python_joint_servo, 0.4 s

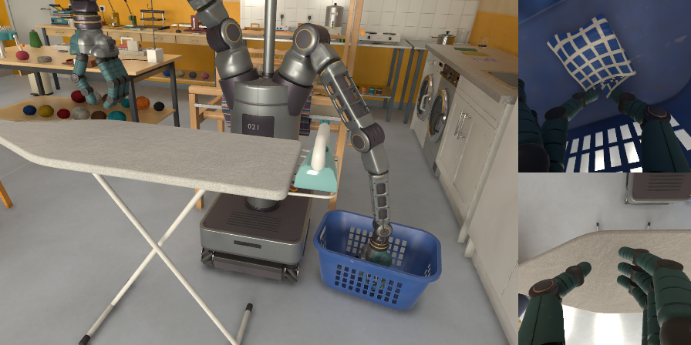R joints 32 15 12 105 -27 55 -96, 561 -484 984, 0 1 -100, 0 100 1, 60, tips 0 -45 232, 37 42 235, 0 43 235, -37 43 235. L joints 64 114 -26 39 -127 -13 -41, 216 623 38, 0 2 -100, 53 85 2, 25, tips 0 28 232, 37 -164 207, 0 -26 234, -37 -164 207. Torso joints 16. Camera 1642 345 1340, -87 -19 -46, -23 97 3
right.servo_j([0.562, 0.270, 0.214, 1.836, -0.465, 0.968, -1.673])
right.gripper.move(0.060)
right.move_thumb(0.000, -0.045, 0.232)
right.move_index(0.037, 0.042, 0.235)
right.move_middle(0.000, 0.043, 0.235)
right.move_ring(-0.037, 0.043, 0.235)
left.servo_j([1.116, 1.990, -0.452, 0.673, -2.222, -0.224, -0.723])
left.gripper.move(0.025)
left.move_thumb(0.000, 0.028, 0.232)
left.move_index(0.037, -0.164, 0.207)
left.move_middle(0.000, -0.026, 0.234)
left.move_ring(-0.037, -0.164, 0.207)
torso.move(0.016)

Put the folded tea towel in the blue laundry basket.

right.move_thumb(0.000, -0.046, 0.232)
left.servo_j([1.139, 1.957, -0.374, 0.730, -2.235, -0.181, -0.834])
left.gripper.move(0.029)
left.move_thumb(0.000, 0.030, 0.232)
left.move_index(0.037, -0.164, 0.206)
left.move_middle(0.000, -0.027, 0.234)
left.move_ring(-0.037, -0.164, 0.206)
